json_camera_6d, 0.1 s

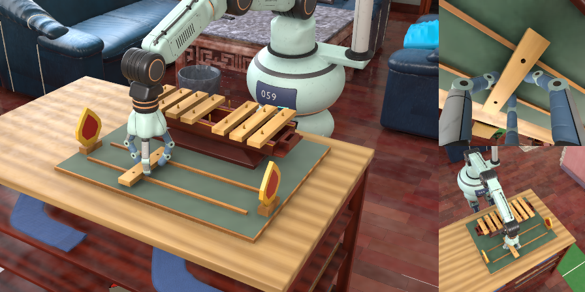R -171 43 1304, -1 87 49, 87 25 -43, 46, tips 0 -32 146, 26 16 146, -26 16 146. Base. Camera 711, 1 -87 -49
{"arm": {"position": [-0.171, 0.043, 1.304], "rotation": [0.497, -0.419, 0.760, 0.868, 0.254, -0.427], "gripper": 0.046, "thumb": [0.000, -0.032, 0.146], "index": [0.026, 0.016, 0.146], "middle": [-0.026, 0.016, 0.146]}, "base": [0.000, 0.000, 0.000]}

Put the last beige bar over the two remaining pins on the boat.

{"arm": {"position": [-0.171, 0.043, 1.304], "rotation": [0.497, -0.419, 0.760, 0.868, 0.254, -0.427], "gripper": 0.025, "thumb": [0.000, -0.023, 0.144], "index": [0.017, 0.010, 0.143], "middle": [-0.018, 0.010, 0.143]}, "base": [0.000, 0.000, 0.000]}
